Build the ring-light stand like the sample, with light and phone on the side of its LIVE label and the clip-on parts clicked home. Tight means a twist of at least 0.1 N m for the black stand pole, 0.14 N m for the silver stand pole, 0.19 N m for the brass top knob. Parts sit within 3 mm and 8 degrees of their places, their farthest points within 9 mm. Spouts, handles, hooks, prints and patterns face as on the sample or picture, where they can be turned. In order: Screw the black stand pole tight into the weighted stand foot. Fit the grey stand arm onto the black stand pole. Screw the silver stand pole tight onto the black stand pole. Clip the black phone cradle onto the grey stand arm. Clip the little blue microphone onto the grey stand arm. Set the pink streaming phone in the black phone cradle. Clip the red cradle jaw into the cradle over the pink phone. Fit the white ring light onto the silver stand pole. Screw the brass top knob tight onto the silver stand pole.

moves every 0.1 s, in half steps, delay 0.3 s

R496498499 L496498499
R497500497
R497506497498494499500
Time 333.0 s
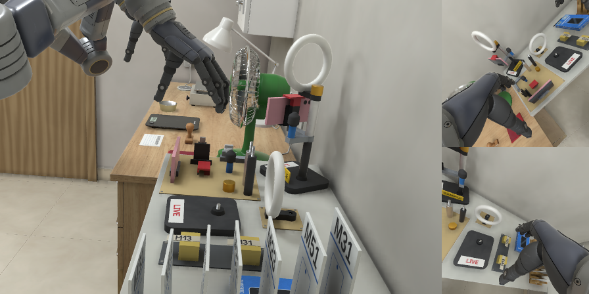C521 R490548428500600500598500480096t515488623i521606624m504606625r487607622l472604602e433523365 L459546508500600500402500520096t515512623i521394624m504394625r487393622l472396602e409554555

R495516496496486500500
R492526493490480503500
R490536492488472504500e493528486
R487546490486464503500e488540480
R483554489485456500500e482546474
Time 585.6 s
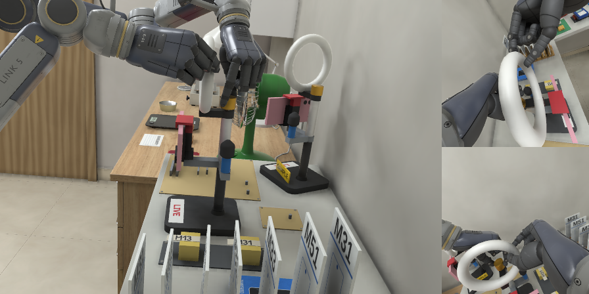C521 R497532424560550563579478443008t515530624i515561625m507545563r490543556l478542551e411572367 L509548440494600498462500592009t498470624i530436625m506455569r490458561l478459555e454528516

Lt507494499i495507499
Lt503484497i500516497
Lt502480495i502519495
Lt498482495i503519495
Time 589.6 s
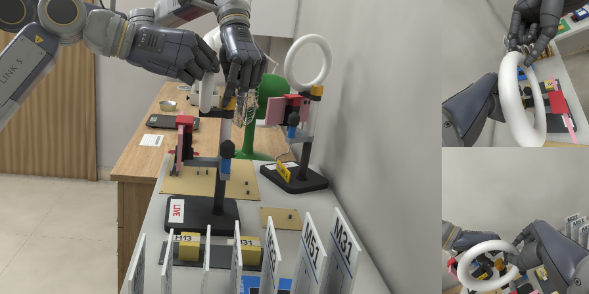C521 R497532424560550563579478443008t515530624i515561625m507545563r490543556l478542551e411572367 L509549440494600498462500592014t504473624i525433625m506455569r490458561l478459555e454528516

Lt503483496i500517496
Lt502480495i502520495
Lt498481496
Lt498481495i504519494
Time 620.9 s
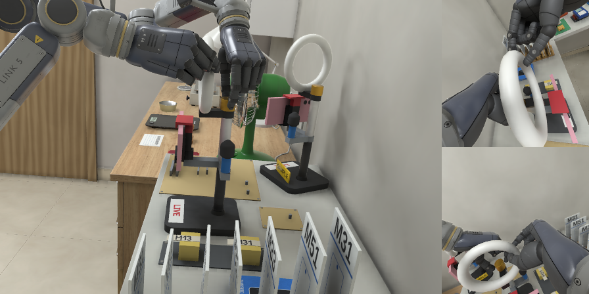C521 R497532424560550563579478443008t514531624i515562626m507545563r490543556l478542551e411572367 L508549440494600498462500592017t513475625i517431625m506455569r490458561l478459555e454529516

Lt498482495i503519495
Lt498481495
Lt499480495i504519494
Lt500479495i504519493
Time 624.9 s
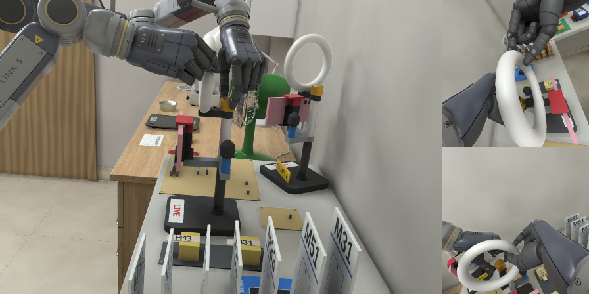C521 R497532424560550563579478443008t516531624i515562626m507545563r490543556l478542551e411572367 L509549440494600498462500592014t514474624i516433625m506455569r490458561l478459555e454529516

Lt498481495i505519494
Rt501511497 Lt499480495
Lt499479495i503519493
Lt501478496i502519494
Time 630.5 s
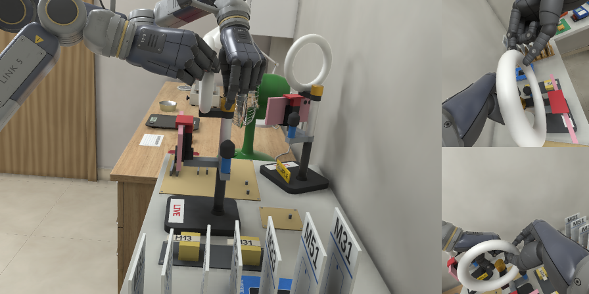C521 R497532424560550563579478443008t515531624i515562626m507545563r490543556l478542551e411572367 L509549440494600498462500592018t510476624i520431625m506455569r490458561l478459555e454529516

Lt498481496i502519495
Lt498482495i503519494
Lt498481495i504519494
Lt499480495i504519494
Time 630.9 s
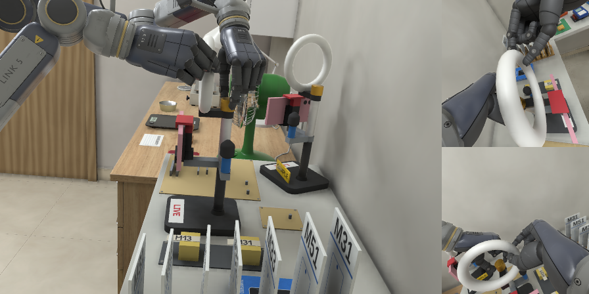C521 R497532424560550563579478443008t515531624i515562626m507545563r490543556l478542551e411572367 L509550440494600498462500592013t514472624i516434625m506455569r490458561l478459555e454529517

Lt500479495i503520494
Lt502479496i502520494
Lt503479496i501520494
Lt505479496
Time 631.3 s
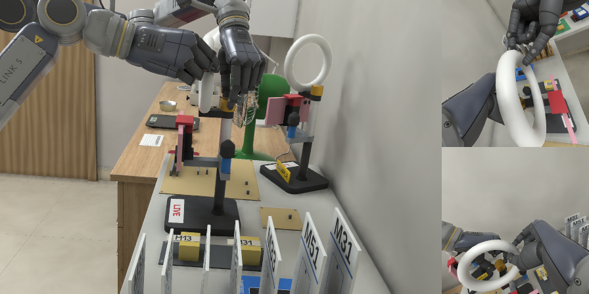C521 R497532424560550563579478443008t515531624i515562626m507545563r490543556l478542551e411572367 L508550440494600498462500592011t507471624i520435625m506455569r490458561l478459555e454529517

Lt506479496i497520493
Lt497498500i503503499
Lt496501500i505500499
Lt497503500
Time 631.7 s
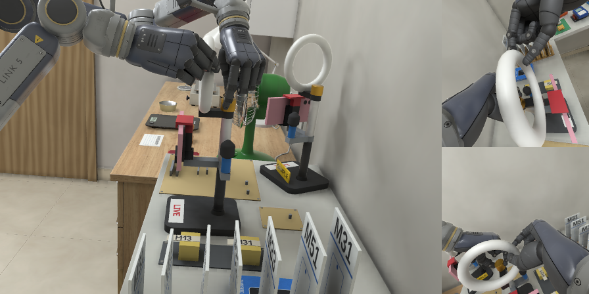C521 R497532424560550563579478443008t515531624i515562626m507545563r490543556l478542551e411572367 L508550440494600498462500592005t502467624i527438626m506455569r490458561l478459555e454529517

Lt501505500i500496500
Lt507508500i493493500
Lt513508500i487492500
Lt515506500i486494500
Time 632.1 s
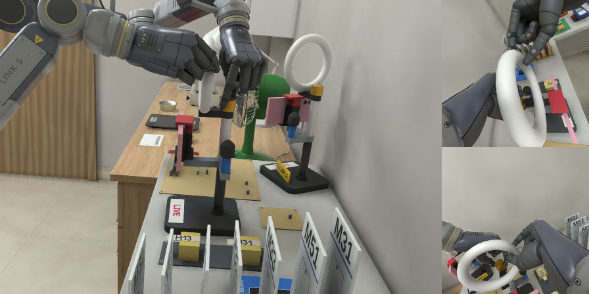C521 R497532424560550563579478443008t515531624i515562626m507545563r490543556l478542551e411572367 L509550440494600498462500592006t497468624i532439625m506455569r490458561l478459555e454529516

Lt510499500i491501500
Lt505490498i497511498
Lt503482496i501518496
Lt498481496i502520495
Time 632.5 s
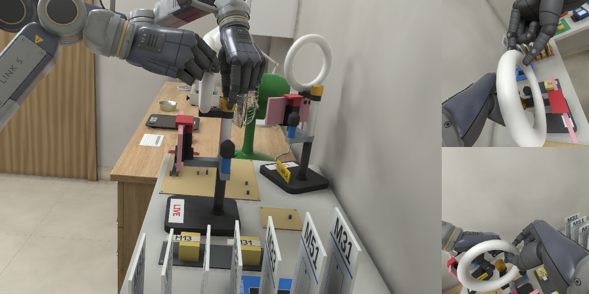C521 R497532424560550563579478443008t515531624i515562626m507545563r490543556l478542551e411572367 L509549440494600498462500592018t512476624i517430625m506455569r490458561l478459555e454529516

Li503519495
Lt498482495
Rt501511497i502486495 Lt499481495i504519494
Lt500480495
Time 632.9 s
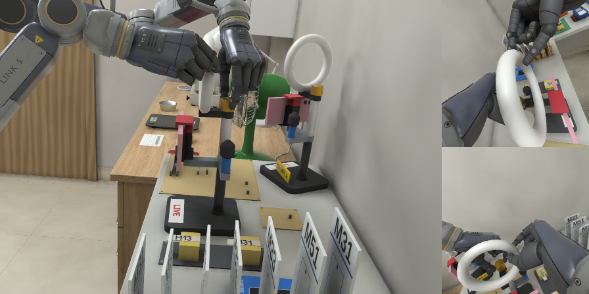C521 R497532424560550563579478443008t515531624i515562626m507545563r490543556l478542551e411572367 L508550440494600498462500592012t513472624i515435625m506455569r490458561l478459555e454529516

Lt501479495i503519493
Lt502478496i502520494
Lt503478496i501520494
hold
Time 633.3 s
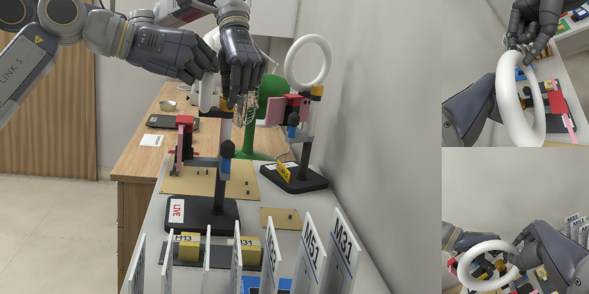C521 R497532424560550563579478443008t515530624i515561625m507545563r490543556l478542551e411572367 L508550440494600498462500592011t507471624i520436626m506455569r490458561l478459555e454529517

Lt497497500i504504499
Lt496499500i504501499
Lt495501500i504499499
Lt498502500i501498500
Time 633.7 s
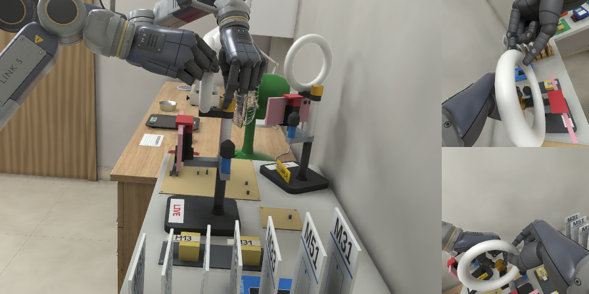C521 R497532424560550563579478443008t515530624i515561625m507545563r490543556l478542551e411572367 L508550440494600498462500592005t502467624i527439626m506455569r490458561l478459555e454529517

Lt505506500i496494500
Lt512508500i489492500
Lt515507500i486493500
Lt512503499i489498500
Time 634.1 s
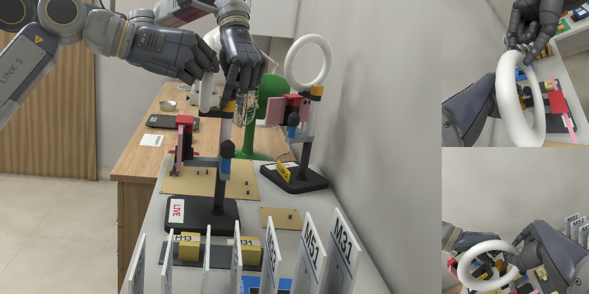C521 R497532424560550563579478443008t515530624i515561625m507545563r490543556l478542551e411572367 L509549440494600498462500592007t497469624i531438625m506455569r490458561l478459555e454529516

Lt507494498i495507499
Lt503485497i499516497
Lt502481495i502519495
Lt498482495i503519494
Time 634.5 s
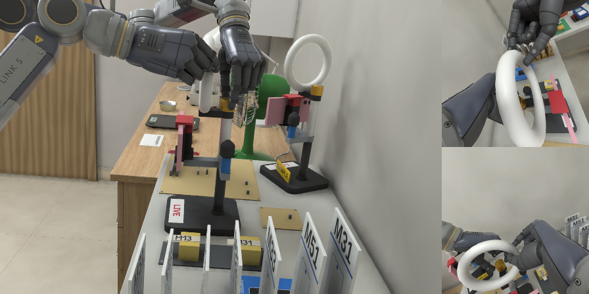C521 R497532424560550563579478443008t515530624i515561625m507545563r490543556l478542551e411572367 L509549440494600498462500592017t514475624i516431625m506455569r490458561l478459555e454529516

Lt498482495
Lt498481495i503519494
Lt499480495i503519494
Lt500479496i504519494
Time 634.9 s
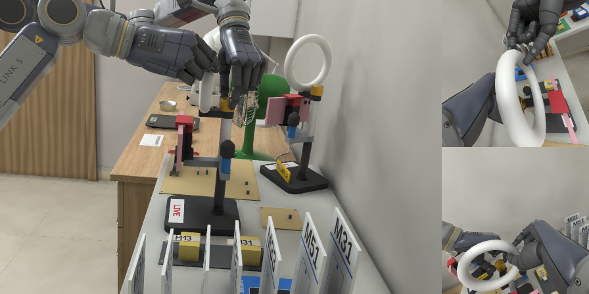C521 R497532424560550563579478443008t515530624i515561625m507545563r490543556l478542551e411572367 L509550440494600498462500592013t513472624i516434625m506455569r490458561l478459555e454529517

Lt500478496i503520494
Lt502478496i501520494
Lt504479496i498520494
Lt506480496
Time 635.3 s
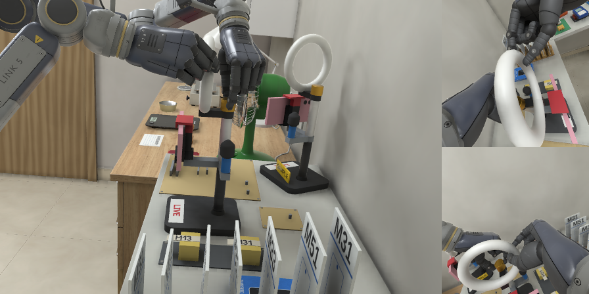C521 R497532424560550563579478443008t515530624i515561625m507545563r490543556l478542551e411572367 L508550440494600498462500592010t507470624i523436625m506455569r490458561l478459555e454529517

Lt497499500i503502499
Lt495501500i504500499
Lt496502500i504499499
Ri502488496 L496500499t501504500i498496500
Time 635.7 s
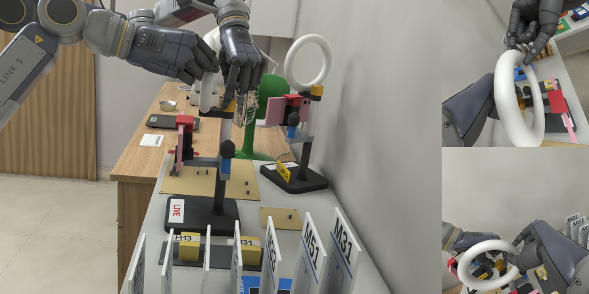C521 R497532424560550563579478443008t515530624i515561625m507545563r490543556l478542551e411572367 L508550440494600498461500592004t501466624i528439626m506455569r490458561l478459555e454529517

Lt509507500i492492500
Lt514508500i486492500
Lt514506500i487495500
Lt509498499i492503499
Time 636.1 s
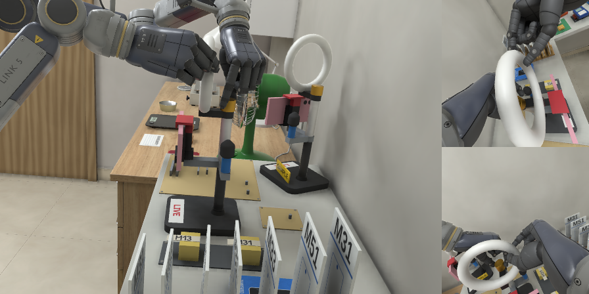C521 R497532424560550563579478443008t515530624i515561625m507545563r490543556l478542551e411572367 L508550440494600498462500592009t499470624i530436625m506455569r490458561l478459555e454529516

Lt505488497i498513497
Lt502481496i501519496
Lt498481495i502519495
Li503518495
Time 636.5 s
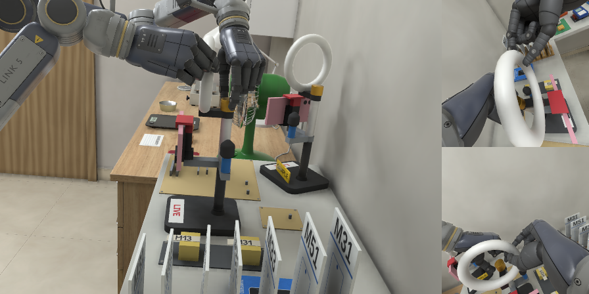C521 R497532424560550563579478443008t515530624i515561625m507545563r490543556l478542551e411572367 L508550440494600498462500592016t514475624i516432625m506455569r490458561l478459555e454529517

Lt498481495i504518494
Lt498480495i504519494
Lt498479495i504519494
Lt499479495i504519494
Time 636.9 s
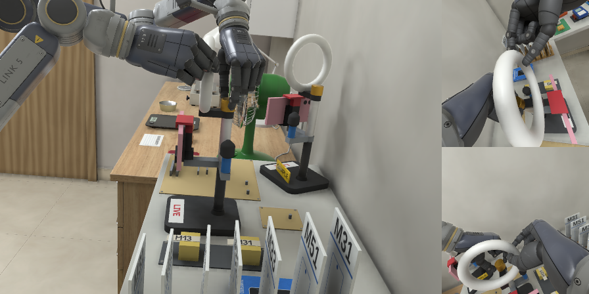C521 R497532424560550563579478443008t515530624i515561625m507545563r490543556l478542551e411572367 L508550440494600498462500592012t513473624i516435625m506455569r490458561l478459555e454529517

Lt499478495i503520494
Lt500478496i501521494
L496498499t500478496
Lt503483497i497517495
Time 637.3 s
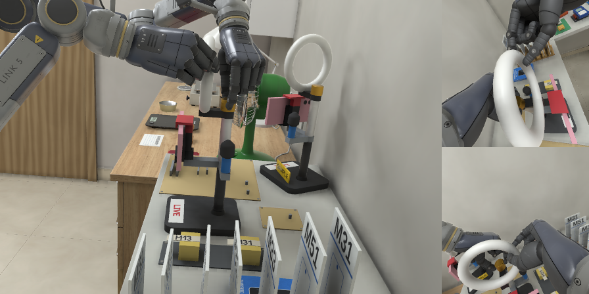C521 R497532424560550563579478443008t515530624i515561625m507545563r490543556l478542551e411572367 L508550440494600498461500592010t510471625i523436625m506455569r490458561l478459555e454529517

Lt498489498i498510497
Lt491496498i502503498
Lt489498498i504500499
Lt494501498i500496499
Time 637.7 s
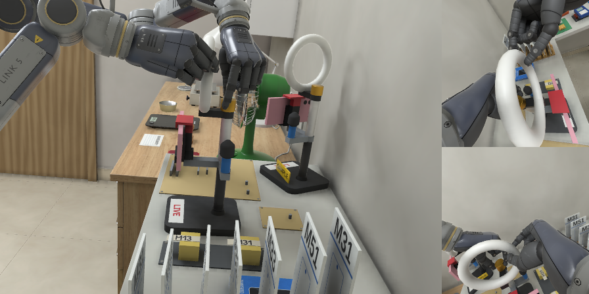C521 R497532424559550563579478443008t515530624i516561625m507545563r490543556l478542551e411572367 L509549440494600498461500592008t508470626i529438626m506455569r490458561l478459555e454529517

Lt504506499i493492500
Lt513508500i487492500
Lt514506500i486495500
Lt499499500i501501500
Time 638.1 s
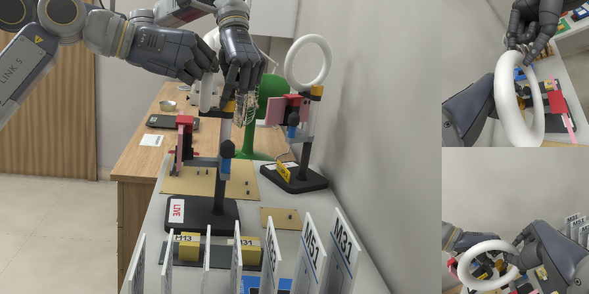C521 R497532424560550563579478443008t515530624i516561625m507545563r490543556l478542551e411572367 L508550440494600498462500592008t499469624i531437625m506455569r490458561l478459555e454529517

Lt503501500i497499500m500501504r500500502l500500501
Lt504501500i496499500m500501505l501502504
Lt507504500i495497500
L498500499i498497500r500500502
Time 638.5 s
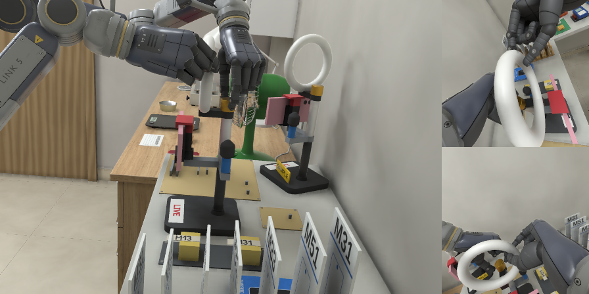C521 R497532424560550563579478443008t515530624i515561625m507545563r490543556l478542551e411572367 L508550440494600498462500592017t508475624i521431625m506455569r490458561l478459555e454529517

L498500499499500502500t501496500i499501500r500502503
Lt500494500i499504500
L498498499
Lt500500499i500504500
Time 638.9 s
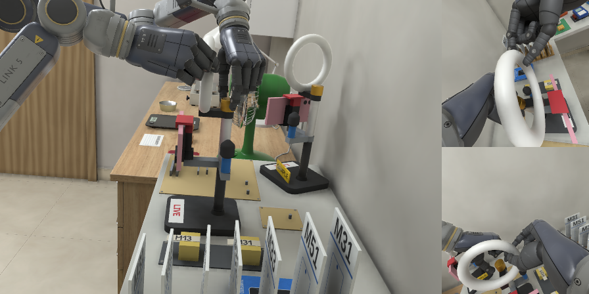C521 R497532424560550563579478443008t515530624i515561625m507545563r490543556l478542551e411572367 L509550440494600498462500592021t515478624i516428625m506456574r490458564l479461559e454529516

Lt500501500i500504500
Li500502500
Lt501486497i502511497m500500499r500500499
Lt503470490i505526490m500500497r500500497l500499498
Lt505458480i507538480l501500497
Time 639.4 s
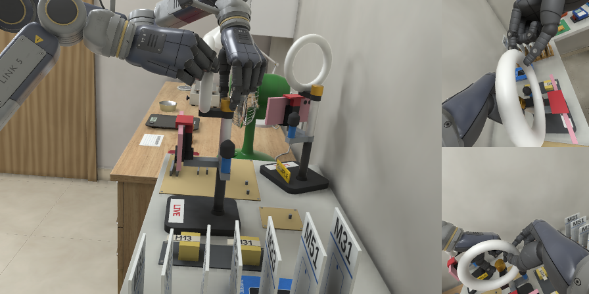C521 R497532424559550563579478443008t515530624i515561625m507545563r490543556l478542551e411572367 L509550440493600497462500592016t515476625i515433625m506456574r490460566l479461559e454529516

L496498499498512499500t504460481m500500497r500500497l501500497
L498498499498524499500t504462482i504537481m500500497r500500497l501499498
L500498500500530500500t504463483i505536482m500500497r500500497l500500498
L501498498501532498500t504461481i507538480m500500497r500500497l500500498
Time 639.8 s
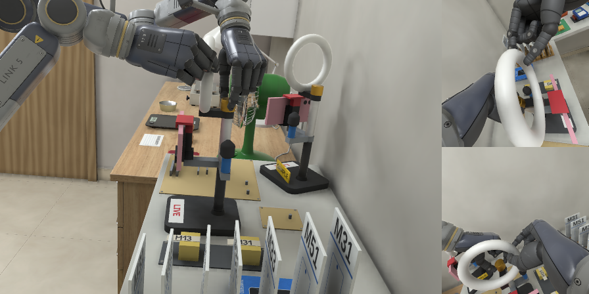C521 R497532424560550563579478443008t515530624i515561625m507545563r490543556l478542551e411572367 L508550440493600497465500594011t516471624i517435625m507456571r490460563l479461557e454529516

L501498498501534498500t502461481i507538480m500500497r500500497l500500498
L498498499500534500500m500500497l500499498e511476468
L499496497500532500500
L499496497500532500500t497462482m500500497r500499498l500499498
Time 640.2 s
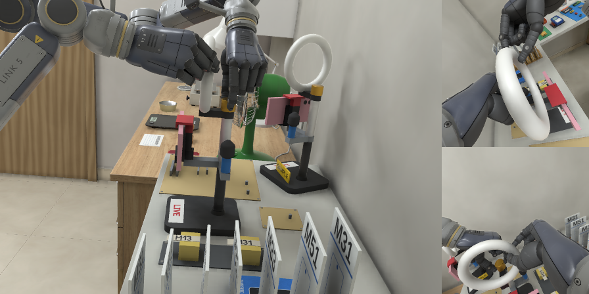C521 R497532424560550563579478443008t515530624i515561625m507545563r490543556l478542551e411572367 L509550440493600499488500599011t521471624i515435625m507456567r490460559l479460554e456528510

L497496497500532500500
L497498497500532500500t493462482m500499498l500499499
L496498499500524500500t491463482r499499499l500499499
hold
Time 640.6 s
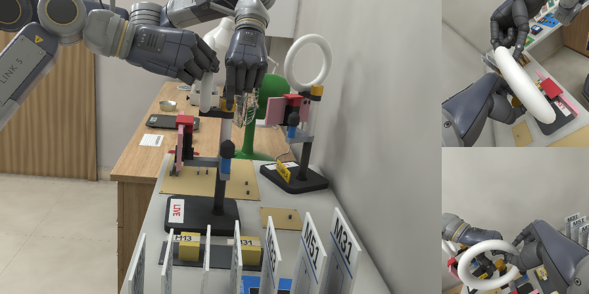C521 R497532424559550563579478443008t516530624i516561625m507545563r490543556l478542551e411572367 L509550440493600500511501599010t525470624i515435624m507456563r491459557l478459552e457523503

hold
Lt490463482i507539480r500498499
hold
hold
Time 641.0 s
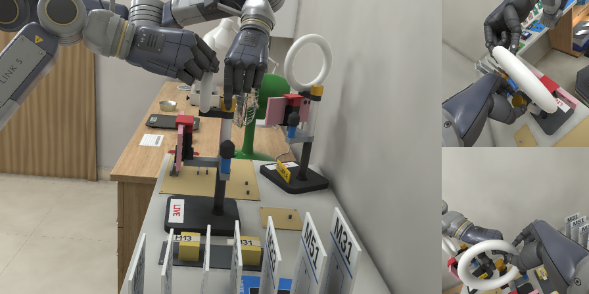C521 R497532424559550563579478443008t516529624i516560625m507545563r490543556l478542551e411572367 L509550440493600501521501598010t524470624i515435625m507455562r490458556l478458551e458521499

Lt489463482i507539479
hold
hold
Lt496477492i504526490
Lt499496499i501505499
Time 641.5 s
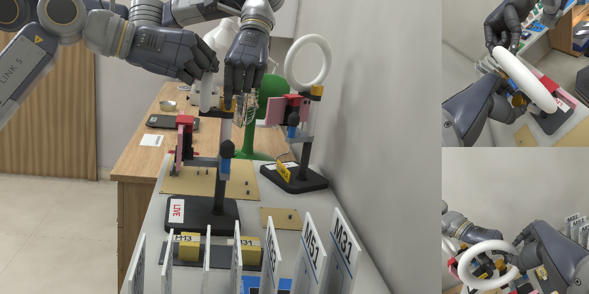C521 R497532424559550563579478443008t516529624i516560625m507545563r490543556l478542551e411572367 L509550440493600501521501598010t523470624i515435625m507455562r490457555l478458551e458521499

Lt500501500i500499500
Lt498502500i500497500
L496498500t498502500i500496500
Lt497507500i500494500m500501502r500501501l500501501
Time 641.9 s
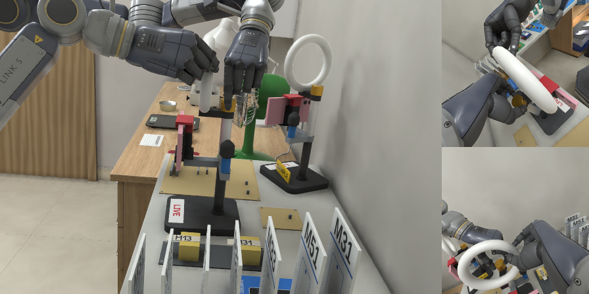C521 R497532424560550563579478443008t516529624i516561625m507545563r490543556l478542551e411572367 L509550440493600501521501598012t525472624i515434625m507455562r490457555l478458551e458521499

Lt493509500i500494501m500501506r500501502
Lt493506500i500497500m500502507r500502506l500501504
Li500499500m500501507r500501504l501503505
Lt497500500m500500506r500501507l501501506
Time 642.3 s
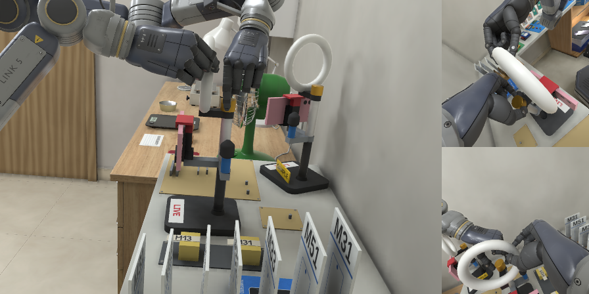C521 R497532424560550563579478443008t516530624i516561625m507545563r490543556l478542551e411572367 L509550440493600501522501598020t523477624i515428625m507456564r490457556l478459551e458521499

Rt500513497i502489497 Li500499500
Lt499499500r500501504l500499503
Ll500500502
hold
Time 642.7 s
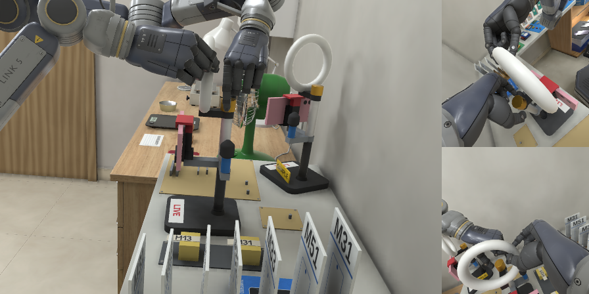C521 R497532424560550563579478443008t516530624i516561625m507545563r490543556l478542551e411572367 L509550440493600501522501598025t516482624i515426625m507457573r490459563l479461557e458521499

hold
L496498499501494498500t499499500
L496498500500488500500t500493499i501507499m500500499r500500499l501500499
L496500500500480500500t500498500i500502500m499500501r500500501l501500500
L497500501500472500500t501493499i501506499m499500500r500499500
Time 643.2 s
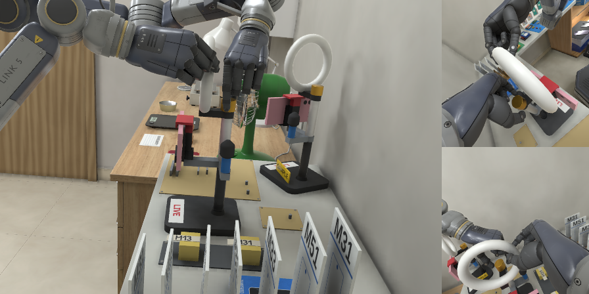C521 R497532424560550563579478443008t515530625i516561626m507545563r490543556l478542551e411572367 L509550440493600501521501598025t515481624i515426625m507457574r490460566l478461560e458522500

L497498501500468500500t500502501i500498501m500500501r500500501
L496498500500466500500
L496498500500464500500e490512537
L496498500500464500500
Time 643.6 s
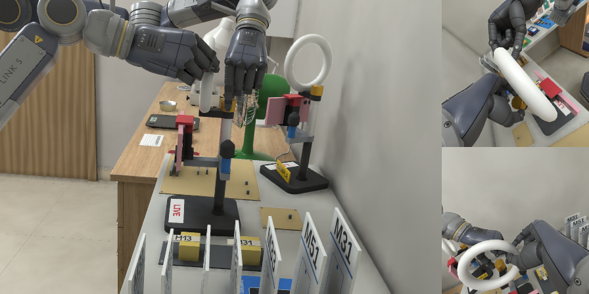C521 R497532424560550563579478443008t515530625i516561626m507545563r490543556l478542551e411572367 L509550440493600500504500600017t515476624i516430624m506457574r490460566l479461559e457525506

L497500501500466500500
L497500501500470500500
L496500499500478500500
L496498499500484500500
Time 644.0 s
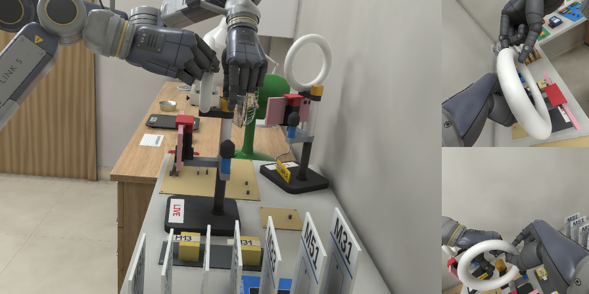C521 R497532424560550563579478443008t515530625i516561626m507545563r490543556l478542551e411572367 L509550440493600498477500597021t515479625i515428626m506457574r490460566l479461560e455528514

hold
hold
hold
Lt500494500i500506500
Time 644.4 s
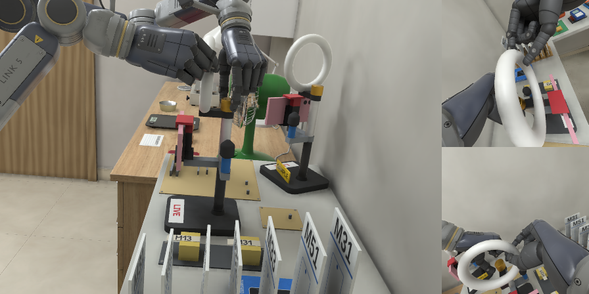C521 R497532424560550563579478443008t515530625i516561626m507545563r490543556l478542551e411572367 L509550440493600497462500592021t515479625i515428626m506457574r490460566l479461560e454529516

hold
Lt500494500i500506500
Lt500499500i500506500
Lt500498499i500502499
L498500499t501482495i502516495m500500499r500500498l500500499
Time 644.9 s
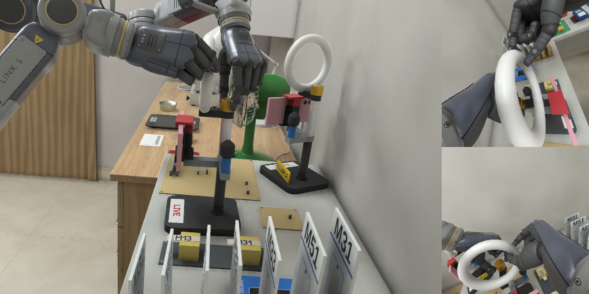C521 R497532424560550563579478443008t515530625i516561626m507545563r490543556l478542551e411572367 L509550440493600497462500592015t515475625i515432626m506457574r490460566l479461560e454529516

Lt503466487i505530487m500500497r500500497l500500497
Lt505457479i508539479r500500497
L498498499500506500500m500500497r500500497l501500497
L498498499500520500500m500500497r500500497
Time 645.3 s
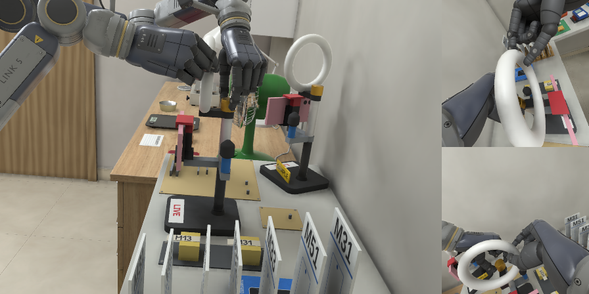C521 R497532424560550563579478443008t515530625i516561626m507545563r490543556l478542551e411572367 L509550440493600497462500592012t516473624i515435625m507457573r490460565l479461558e454529516

L498498499500530500500t504459480i508539479m500500497r500500497l500500498
L499498497500532500500m500500497r500500497l500500498
L497498497500532500500
L496498499501534498500t499459480m500500497r500499497l500499498e510480470
